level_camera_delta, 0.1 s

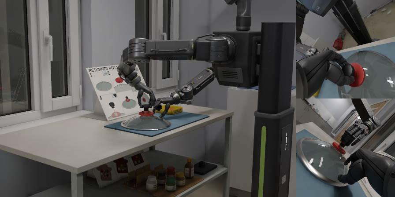R 49 451 2047, -48 85 -22, -77 -53 -35, 19, tips 12 17 104, 13 62 105, 5 36 62, -8 34 55, -18 32 50. L -8 390 1969, 0 100 0, -100 0 -3, 34, tips 14 -16 104, 18 -63 106, 3 -63 105, -10 -54 102, -23 -57 92. Base. Camera 494, 0 18 98, 100 0 0

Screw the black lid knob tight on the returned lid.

R499501500500500500501t500499500m500500499r500500500l500500500 L500500501500500500487t501500500i500499500m499500500r500500500l500500500 B500500500
